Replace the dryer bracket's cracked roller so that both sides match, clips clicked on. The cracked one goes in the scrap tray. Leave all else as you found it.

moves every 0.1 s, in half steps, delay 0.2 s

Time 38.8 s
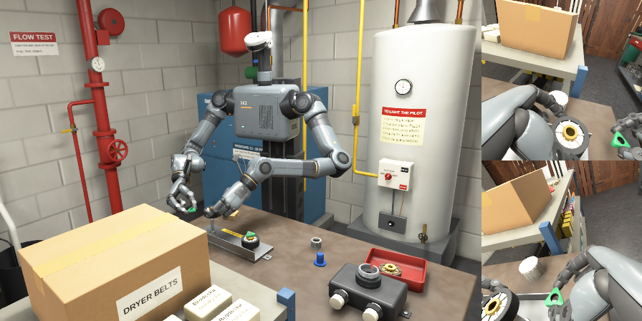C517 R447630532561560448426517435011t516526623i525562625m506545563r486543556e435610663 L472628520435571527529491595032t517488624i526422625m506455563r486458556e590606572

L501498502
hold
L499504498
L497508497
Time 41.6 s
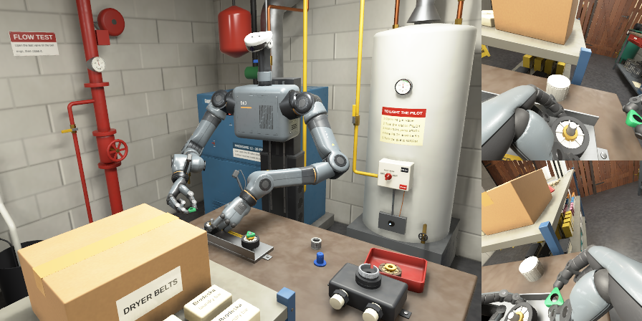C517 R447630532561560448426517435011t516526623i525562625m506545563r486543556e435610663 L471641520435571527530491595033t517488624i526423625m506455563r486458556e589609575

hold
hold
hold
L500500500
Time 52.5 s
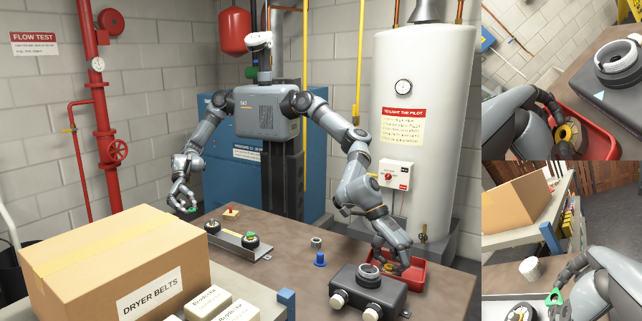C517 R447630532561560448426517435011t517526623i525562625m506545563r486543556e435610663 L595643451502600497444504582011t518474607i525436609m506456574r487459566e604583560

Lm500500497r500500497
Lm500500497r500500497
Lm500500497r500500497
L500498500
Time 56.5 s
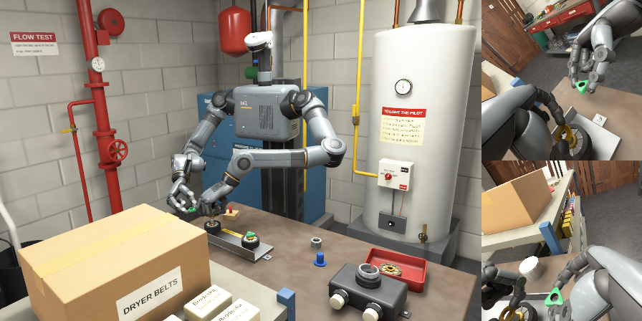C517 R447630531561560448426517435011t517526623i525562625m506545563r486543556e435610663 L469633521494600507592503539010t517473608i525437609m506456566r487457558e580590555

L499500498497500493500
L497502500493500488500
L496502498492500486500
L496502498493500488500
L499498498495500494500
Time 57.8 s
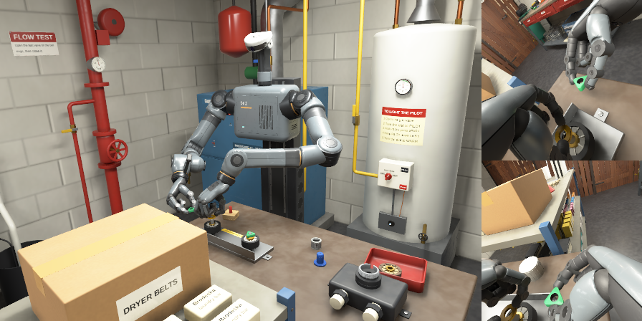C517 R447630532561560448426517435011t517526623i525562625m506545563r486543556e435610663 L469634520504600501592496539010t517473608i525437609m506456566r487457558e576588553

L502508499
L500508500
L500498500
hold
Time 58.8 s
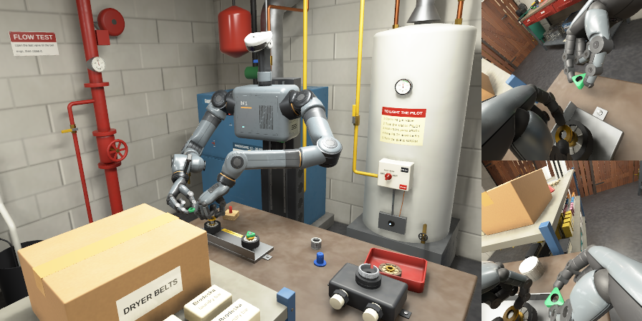C517 R447630532561560448426517435011t516526623i525562625m506545563r486543556e435610663 L469635520504600501592496539010t517473608i525437609m506456566r487457558e576589554

L500508500
L500512500
L500512500
L500510500
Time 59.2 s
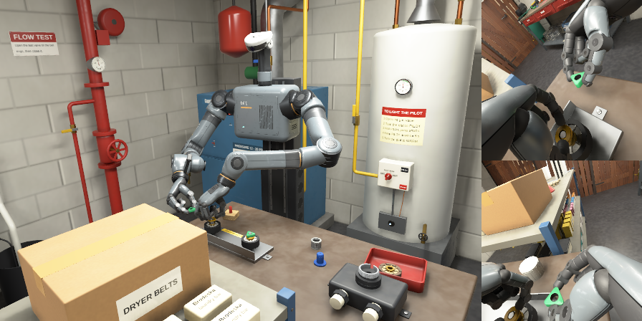C517 R447630532561560448426517435011t517526623i525562625m506545563r486543556e435610663 L469636520504600501592496539010t517473608i525437609m506456566r487457558e576589554

L500508500
L500508500
L500508500
hold
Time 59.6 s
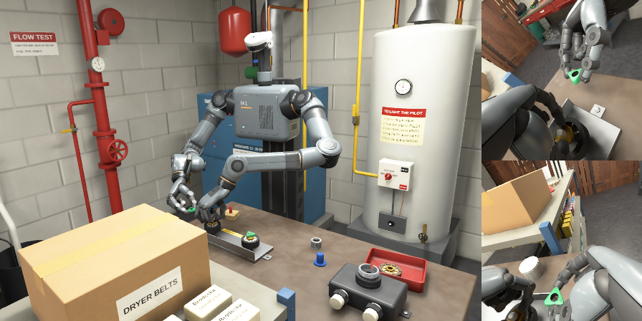C517 R447630532561560448426517435011t517526623i525562625m506545563r486543556e435610663 L469638520504600501592496539010t517473608i525437609m506456566r487457558e576590554

L500500500
hold
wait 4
Lt501498500i500503499
Rt501507499 Lt500499500i500501500
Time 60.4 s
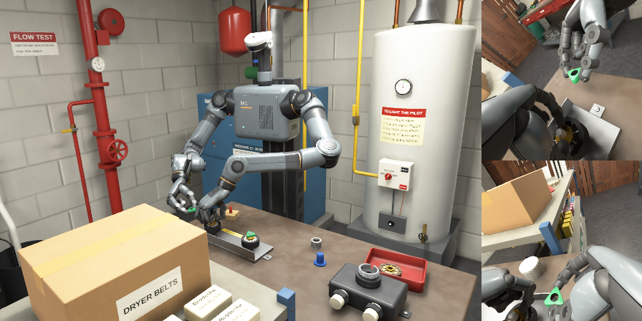C517 R447630532561560448426517435011t517526623i525562625m506545563r486543556e435610663 L469639520504600501592496539010t517473608i525437609m506456566r487457558e576590554

Lt500501500i500499500
Lt500502500i500498500
Lt500503500i500497500
Lt500506500i501493500m500500503r500501503
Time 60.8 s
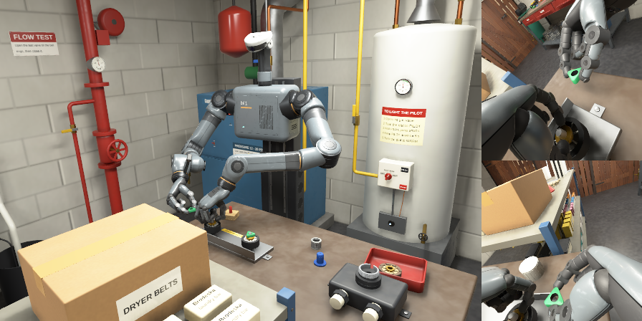C517 R447630532561560448426517435011t517526623i525562625m506545563r486543556e435610663 L469639520504600501592496539010t517474608i525437609m506456566r487457558e576590554

Lt500504500m500500506r500501505
Lm500500506r500502506
Lm500500505r500501505
Lm500500504r500501504
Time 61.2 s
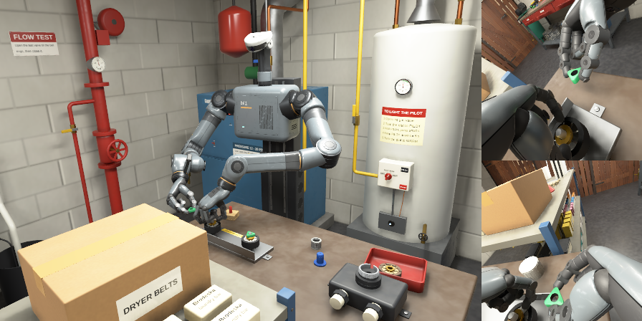C517 R447630532561560448426517435011t517526623i525562625m506545563r486543556e435610663 L469639520504600501592496539019t517479608i526430609m506456570r487459562e576590554

L500494500
L500474500
L502456499500498500500
L507452497504496502500
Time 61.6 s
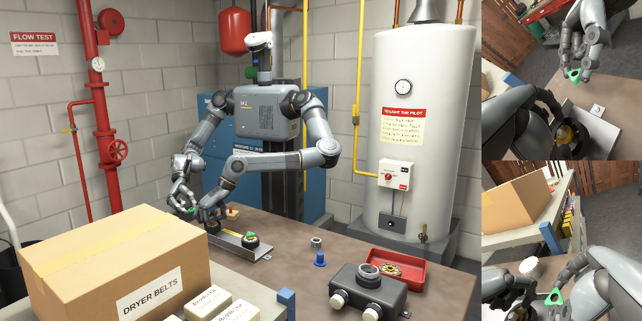C517 R447630531561560448426517435011t517526623i525562625m506545563r486543556e435610663 L469638520504600501592496539019t517479608i526429609m506456575r487460566e576590554

L515460493509492505500
L522474485516484513500
L527490483521480516500
L531498481522478518500
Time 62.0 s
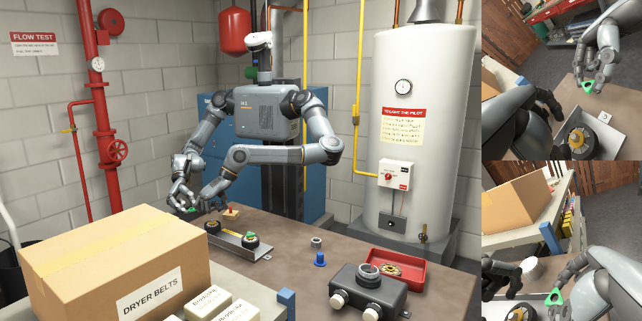C517 R447630532561560448426517435011t517526623i525562625m506545563r486543556e435610663 L470629519500600505590497543019t517479608i526429609m506456575r487460566e577587553

R506498498 L532500479525478518500
R518496491501500502500 L531500481525476518500
R533494481503500503500 L532500482522476518500
R555490469505500506500 L533500481522478518500
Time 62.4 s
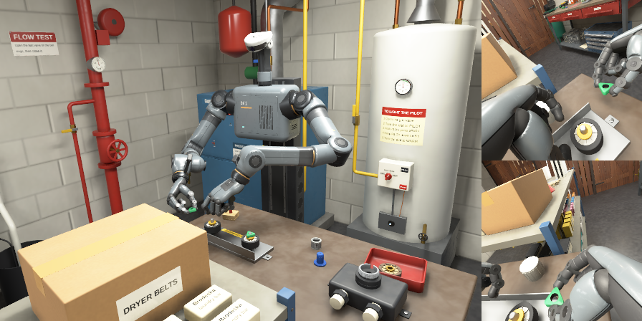C517 R448630531560560448426517435011t517526623i525562625m506545563r486543556e435611663 L476628515485596522582500557019t517479608i526429609m506456575r487460566e585589556

R568488463506500508500 L533500481523478520500
R568492463506500508500 L533500481523476520500
R553500470505500506500 L533500481522478518500
R532510482 L532500482522478518500
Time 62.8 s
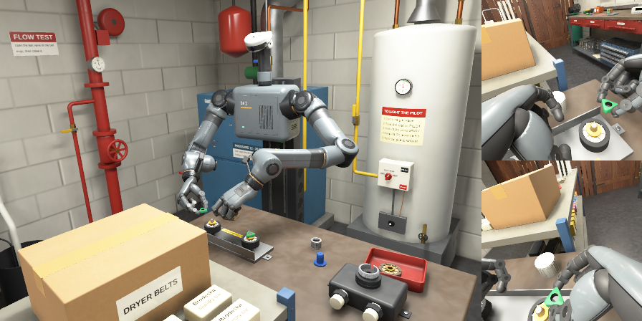C517 R460628525558565450426517435011t517526623i525562625m506545563r486543556e440611655 L483627512467588533571500571019t517479608i526429609m506456575r487460566e592592559

R515518493e507500492 L530502483524478517500
L530502483524478517500
L529500485521478516500
R500500500 L522500490516484513500
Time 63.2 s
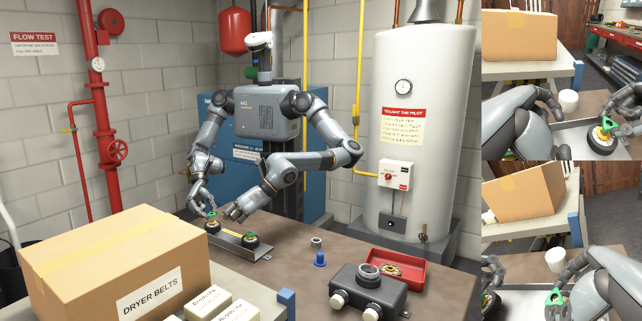C517 R466631521556567452425516435011t517526623i525562625m506545563r486543556e444611649 L489627508450576541558495581019t517479608i526429609m506456575r487460566e598594564

L513500494509490508500
L505500496505496503500
hold
L500500500500500500500
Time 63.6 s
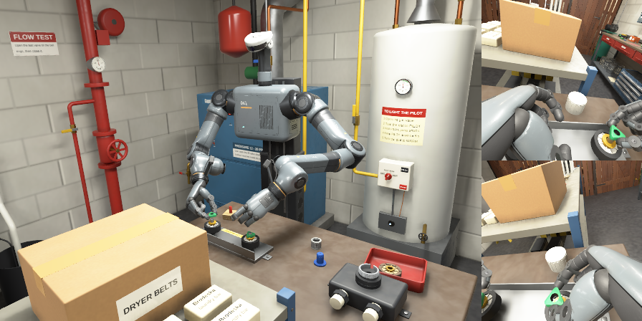C517 R466631521556567451425516435011t517526623i525562625m506545563r486543556e444611649 L493627506439567542550491586019t517479608i526429609m506456575r487460566e601596567

hold
hold
R500504500
R498508501
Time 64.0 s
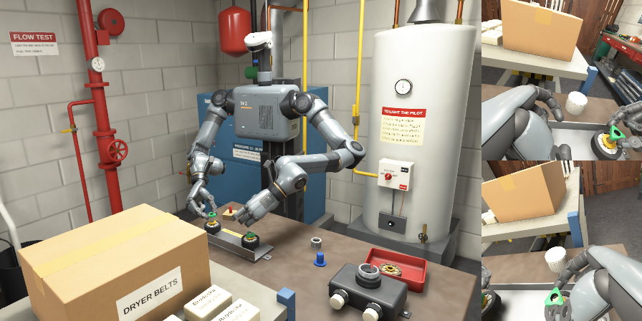C517 R466631521557567451425516435011t517526623i525562625m506545563r486543556e444611649 L493627506439567543550490586019t517479608i526429609m506456575r487460566e601596568

R498510501
R500510500
R500508500
R500508500
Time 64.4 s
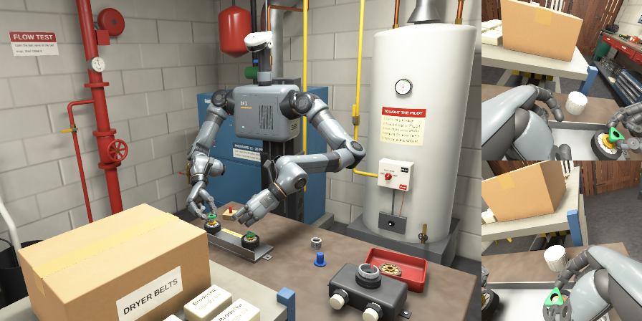C517 R466633521556567451425516435011t517526623i525562625m506545563r486543556e444611650 L493627506439567543550491586019t517479608i526429609m506456575r487460566e601596568

R500508500
R501510502
R500510500
R500508500
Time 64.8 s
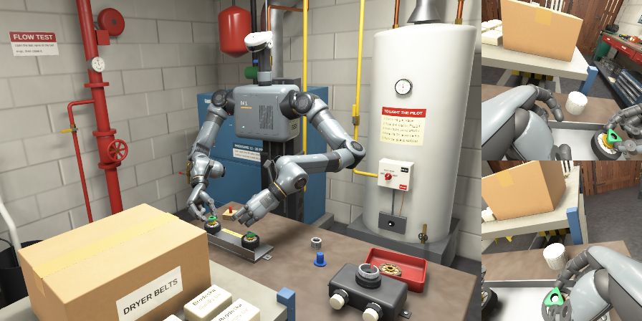C517 R466634521557567451425516435011t517526623i525562625m506545563r486543556e445612650 L493627506439567543550491586019t517479608i526429609m506456575r487460566e601596568

hold
hold
Rt501506499i500494499
Rt500503499i500497499
Rt500499500i500500499
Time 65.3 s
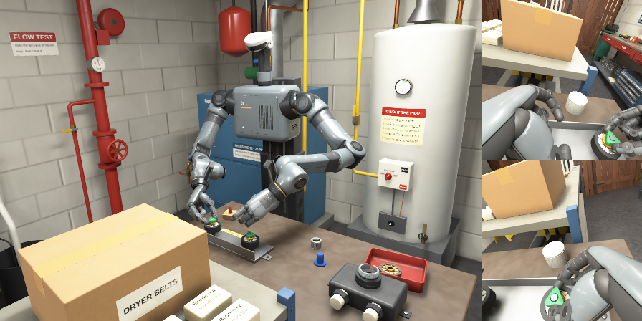C517 R466636521557567451425516435011t517526623i525562625m506545563r486543556e445612650 L493627506439567542550491586019t517479608i526429609m506456575r487460566e601596568

Ri500501500
Rt500498500i500502500
Rt500498500i500502500
Rt500496500i500504500
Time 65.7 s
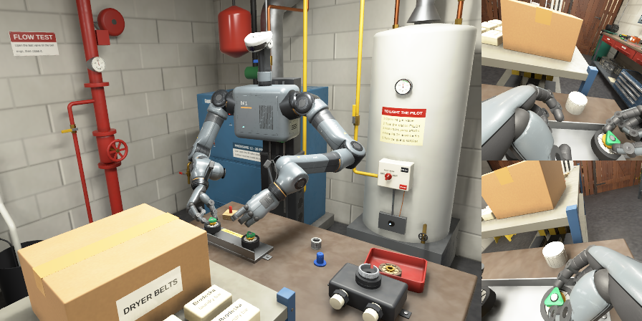C517 R466636521557567451425516435013t516525623i525563625m506545563r486543556e445612650 L493627506439567543550491586019t517479608i526429609m506456575r487460566e601596568

Rt500498500i500506500m500499503r500499503
Rm500500506r500498506
Rm500500506r500498507
Rm500500506r500498506
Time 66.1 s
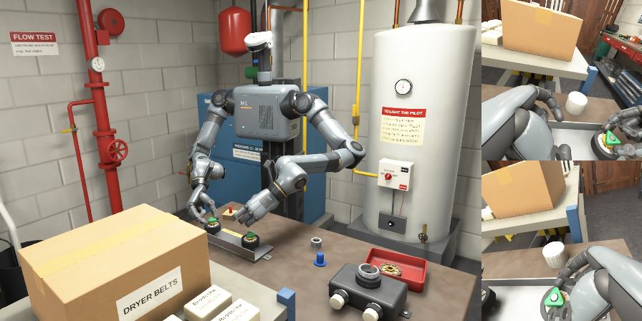C517 R466636521557567451425516435018t516522623i525568625m506545564r486543557e445612650 L493627506439567543550491586019t517479608i526429609m506456575r487460566e601596568

R503494503500502500500m500499505r500499505
R505486506500504503500m500499504
R507482505498508507500
R507480502496514511500
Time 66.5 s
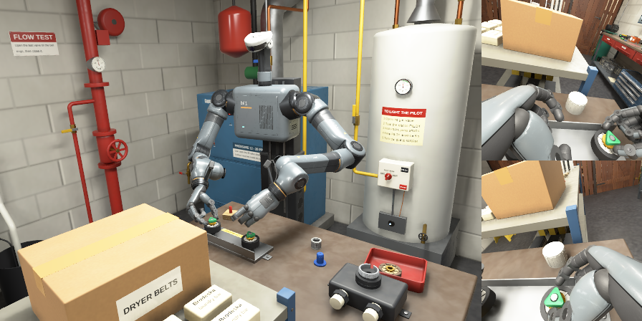C517 R466635521556567451425516436019t516521623i526570625m506544572r487540565e446612650 L493627506439567543550491586019t517479608i526429609m506456575r487460566e601596568

R505484503496516511500m500500501
R504488502496514508500
R503494500497508505500
hold
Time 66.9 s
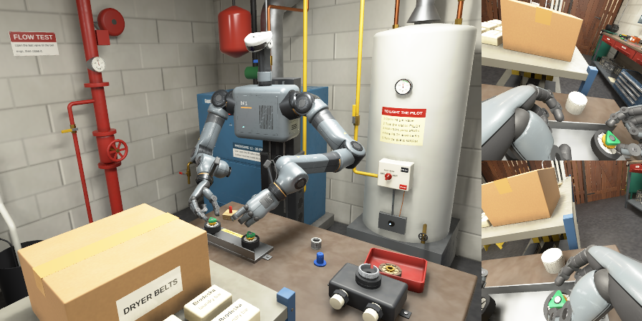C517 R467632522547569445419510442019t516521623i526570625m506543574r487540566e449614651 L493627506439567543550491586019t517479608i526429609m506456575r487460566e601596568

hold
hold
Rt501506500i500494500
Rt501511500i499489500
Rt501510501i499489500
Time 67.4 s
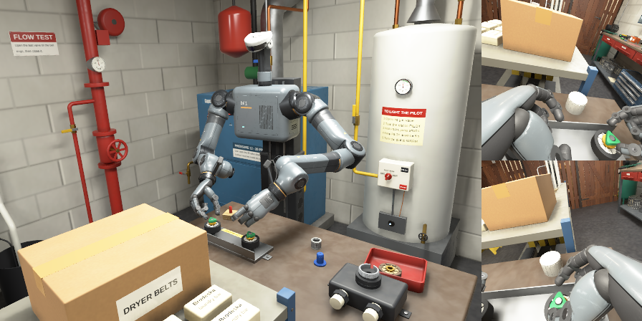C517 R467631522544569443417507445019t516521623i526570625m506544575r487540566e450615651 L493627506439567543550491586019t517479608i526429609m506456575r487460566e601596568

Rt500509501i500495500
Rt500502500i500496500
Rt500502500i500498500
Rt501510497i499488496m500500498r500500499
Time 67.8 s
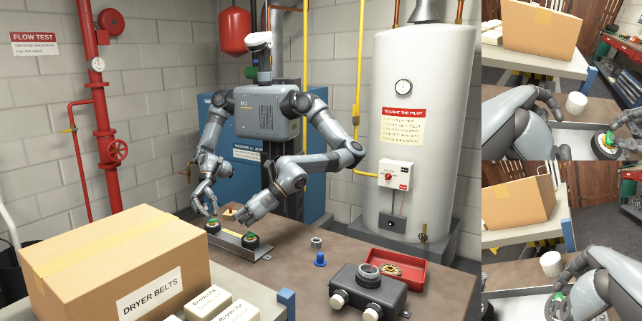C517 R467631522544569443417507445003t517532624i525560625m506544575r487540566e450615651 L493627506439567543550491586019t517479608i526429609m506456575r487460566e601596568

Rt500502500i500499500m500501500r500500501
Rt500508497i499492497m500500499r500500499
Rt499497501i500505502r500501500
Rm500500501r500500501
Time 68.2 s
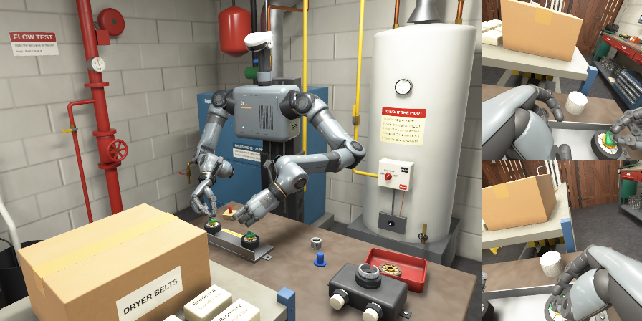C517 R467631522544569443417507445000t517538623i524552623m506544574r487540566e450615651 L493627506439567543550491586019t517479608i526429609m506456575r487460566e601596568

Rr500500501
hold
hold
R498502501
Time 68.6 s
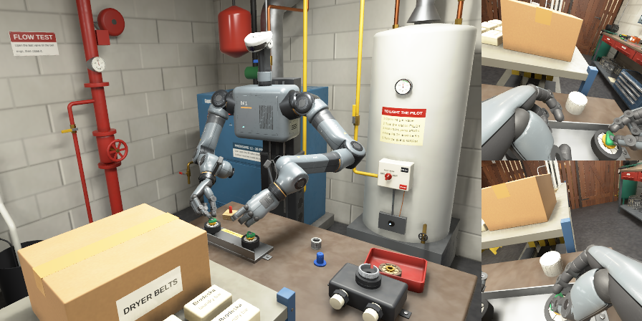C517 R467631522544569443417507445000t516536623i524557625m506544575r487540567e450615651 L493627506439567543550491586019t517479608i526429609m506456575r487460566e601596568

R498506501
R500510500
R501510502
R501510502
R500512500
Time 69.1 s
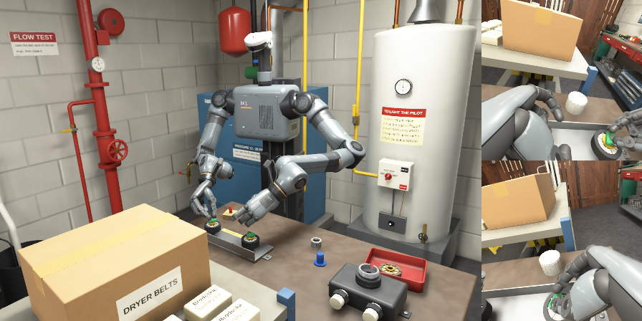C517 R467632522544569442417507445000t517536623i524557625m506544575r487540567e451615651 L493627506439567542550491586019t517479608i526429609m506456575r487460566e601596568

R500516500503500500500
R498520501
R498524501
R498528501i500499500e497500503
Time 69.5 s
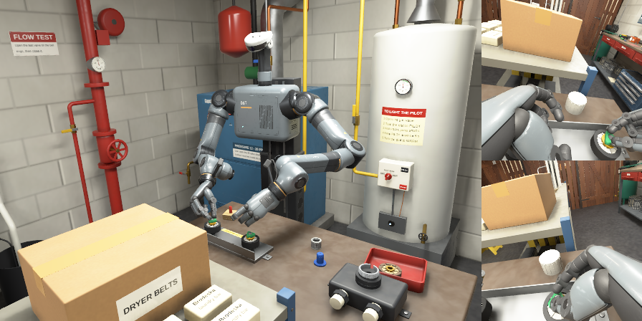C517 R467632522544569442417506445000t518536623i524557625m506544575r487540567e451615651 L493627506439567542550491586019t517479608i526429609m506456575r487460566e601596568

R498530501
R498534501t497498500i500499499
R498538501t497498501i500499499
R498542501t496498501
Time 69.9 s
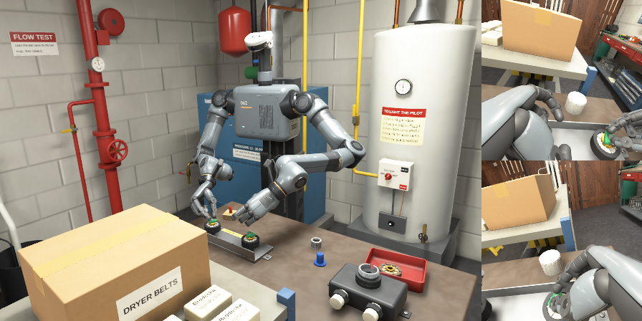C517 R467633522544568441417506445000t519536623i524557625m506544575r487540567e450615651 L493627506439567542550491586019t517479608i526429609m506456575r487460566e601596568

R498546501i500499500
R498550501t498502499i500496499m500500499r500500499
R497552500t498504498i499494498m500500497r500500497
R497554500
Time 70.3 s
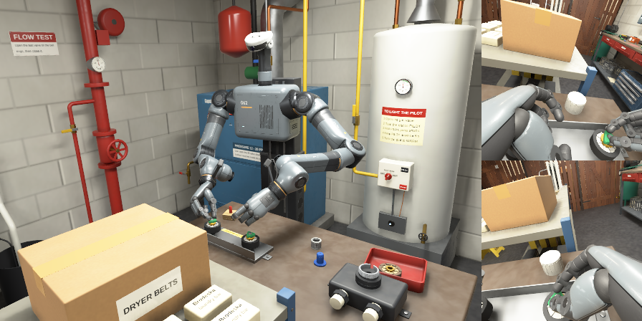C517 R467633522544567440417505444000t519537624i525558625m506544575r487540567e451615652 L493626507439567542550491586019t517479608i526429609m506456575r487460566e601596568

Rt498503499m500500497r500500497
Rm500500497r500500497
hold
R498548501t498506499i499492498m500500497r500501498
R498536501t499511496i499486495m500500497r500501498
R499522498t499512496i499485494
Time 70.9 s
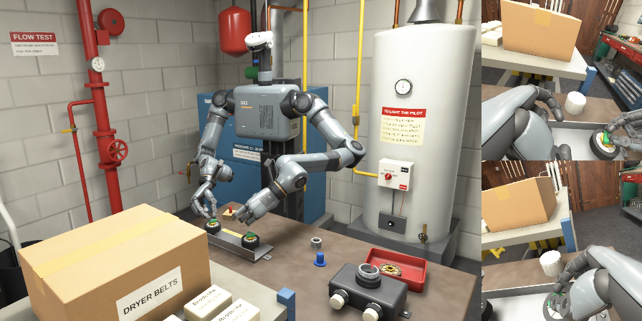C517 R467633522544567440417504444000t520538623i524558625m506544570r487540562e451615652 L493626507439567542550491586019t517479608i526429609m506456575r487460566e601596568

R499508498t498503498i499493497m500500501r500500501
R497496497506496498500t498490501i501510501m500500505r500499505
R495492494506488495500t498483501i502518502m500500506r500500506
R493492495504480492500t498481501m500500505r500499505
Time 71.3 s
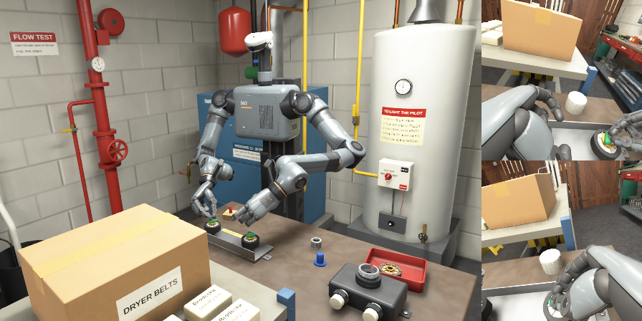C517 R468633522544569442417506445000t519539622i524553623m506544568r487541560e451615651 L493627506439567542550491586019t517479608i526429609m506456575r487460566e601596568

R496494498504474492500m500500503
R496496498504474492500t499496500e458474493
R497496497504482492500i500501500
R497498497503488495500t500501500
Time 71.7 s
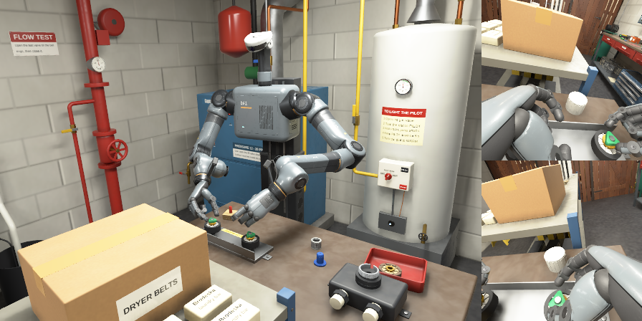C517 R467632521552568449423511437017t517523623i526569625m506544574r487540566e445612650 L493627506439567542550491586019t517479608i526429609m506456575r487460566e601596568

hold
hold
hold
R500504503
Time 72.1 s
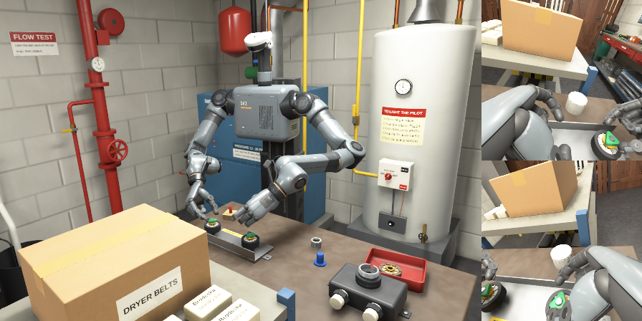C517 R467631521561567458433516428020t517521623i526571625m506544575r487540567e441609649 L493627506439567543550491586019t517479608i526429609m506456575r487460566e601596568

R500512500
R500520500
R500520500
R501516502
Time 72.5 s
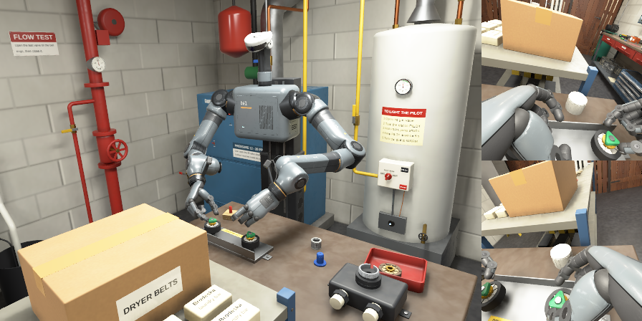C517 R467632521561567458433516428020t517521623i526571625m506544575r487540567e441609649 L493627506439567542550491586019t517479608i526429609m506456575r487460566e601596568

R501510502
R500504500
hold
Rt500503500i499496500
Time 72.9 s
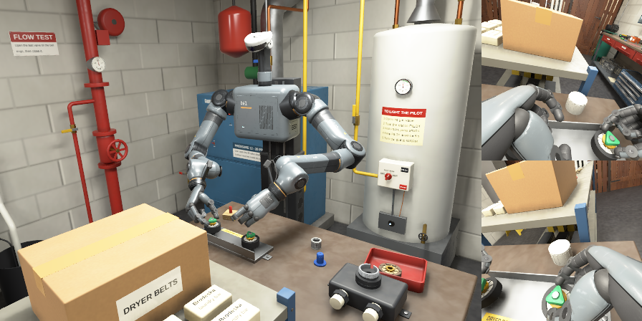C517 R467636521561567458433516428020t517521623i526571625m506544575r487540567e442610649 L493627506439567543550491586019t517479608i526429609m506456575r487460566e601596568

Rt500504500i499495500
Rt500504500i499495500
Rt500504500i499494500
Ri500499500
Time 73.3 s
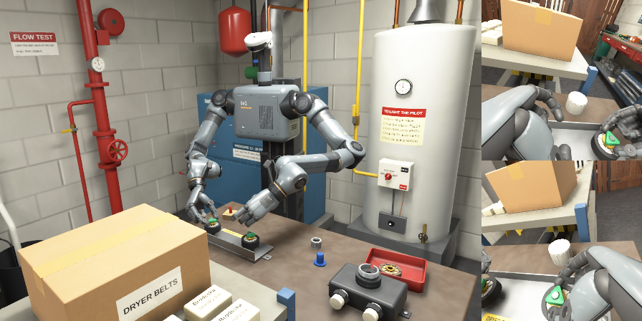C517 R467636521561567458433516428015t517524623i525567625m506544575r487540567e442610649 L493627506439567543550491586019t517479608i526429609m506456575r487460566e601596568

Rt500503500
Rt500501500
Rt500504499i499491498r500500499
Rt501510498i499485496m500500497r500500497
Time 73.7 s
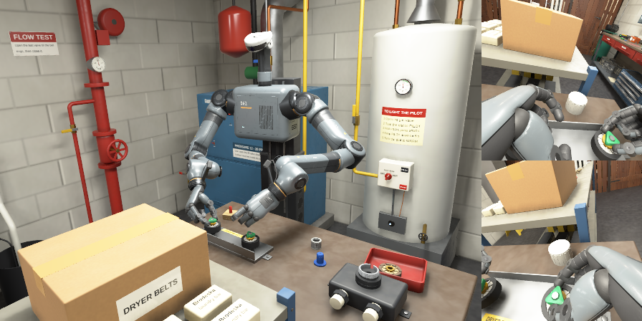C517 R467636521561567458433516428012t517527623i525566625m506544575r487540567e442610649 L493627506439567543550491586019t517479608i526429609m506456575r487460566e601596568

Rt501508498i499487496
Rt501510498i499487496m500500497r500500497
Rt501511497i499486496m500500497r500500497
Rt502513496i499485495m500500497r500500497
Rt502514496i499483494m500500497r500500497
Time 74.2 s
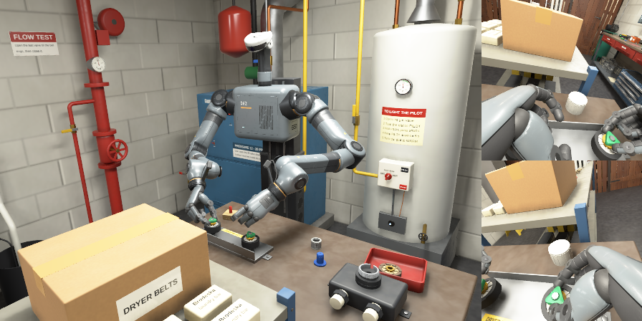C517 R467636521561567458433516428010t517528623i525564625m506544572r487540564e442610649 L493627506439567543550491586019t517479608i526429609m506456575r487460566e601596568

Rt502516495i498481493m500500497r500500497
Rm500500497
R501496502m500500497r500501498
R501492502m500500497r500501498
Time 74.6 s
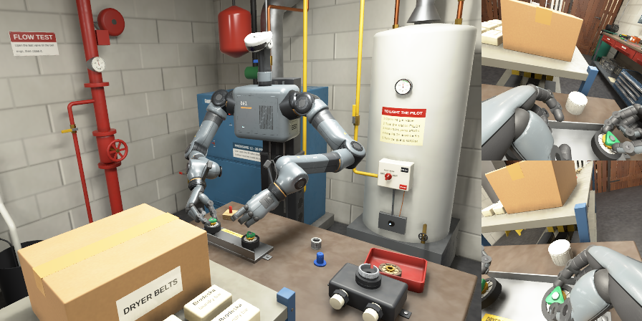C517 R467636521561567458432516428009t516529623i525564625m506544568r487540560e442610649 L493627506439567543550491586019t517479608i526429609m506456575r487460566e601596568

R501488502
R500486503
R500500503m500501499r500501499
hold
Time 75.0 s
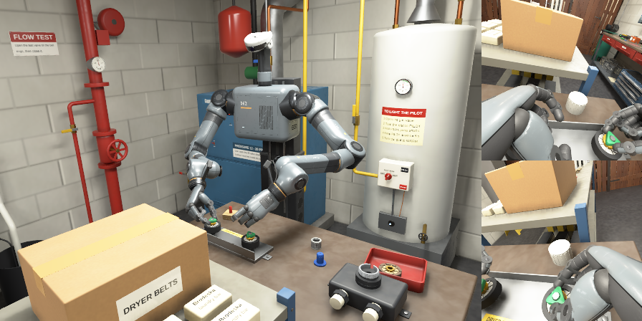C517 R467635521561567458432517428009t516529623i525564625m506544564r487541557e442610649 L493627506439567543550490586019t517479608i526429609m506456575r487460566e601596568

R500498503
hold
hold
hold
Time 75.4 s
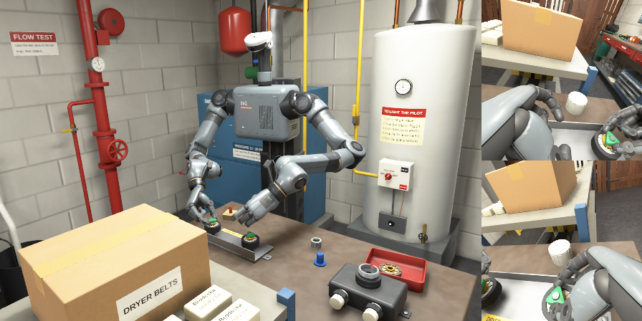C517 R467636521561567458432516428009t516529623i525564625m506545563r487542557e442610649 L493627506439567543550491586019t517479608i526429609m506456575r487460566e601596568

Rt501508498i499490497
Rt500499500i500499500
Ri500501500
Rt500499500i500501500
Rt500498500i500501500
Rt500497500i500502500
Rt501495500i501506499m500499504r500499504
Ri501505499m500500506r500499505
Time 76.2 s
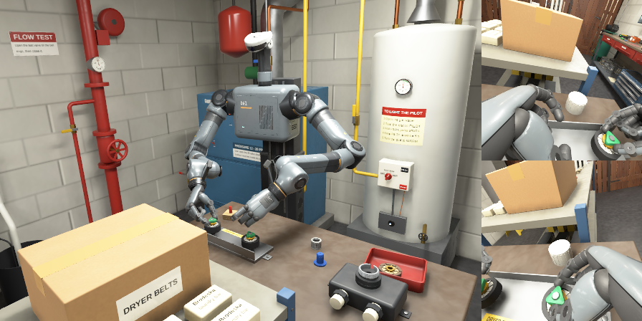C517 R467636521561567458433516428013t516527623i525567626m506545563r487542557e442610649 L493627506439567543550491586019t517479608i526429609m506456575r487460566e601596568

Ri500503500m500500506r500500506
Rm500500506r500500506
R500490500t500499501i500499500m500499505r500499505
R500472500m500499504
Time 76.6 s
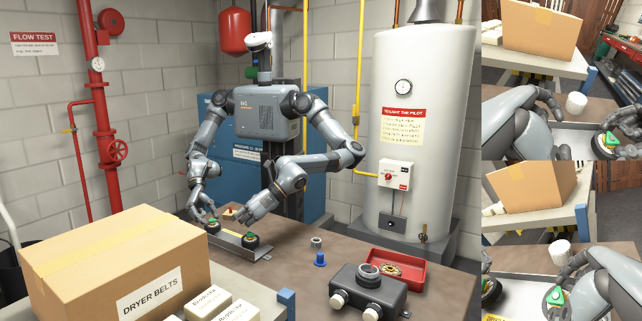C517 R467635521561567458433516428020t517522623i526572625m506545570r487541562e442610649 L493627506439567543550491586019t517479608i526429609m506456575r487460566e601596568

R498456507 L507494505
R494448518500502500500 L520482515
R487452541500508500500t500495500i500506500 L532472523
R478464569500512500500t500492500i501508500 L539464530
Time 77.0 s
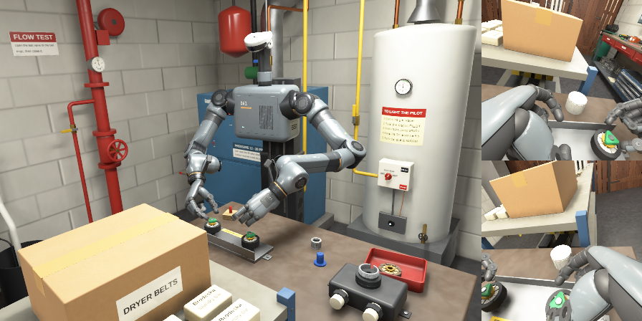C517 R466629522561567458432516428020t517521624i526571625m506543574r487540566e441609649 L494626506439567543550491586019t517479608i526429609m506456575r487460566e602596568

R473474588500514500500 L542460530
R470476593500514500500e484516585 L542460530
R470478591500514500500e485510584 L538464528
R471478588500514500500e491506582 L534472524
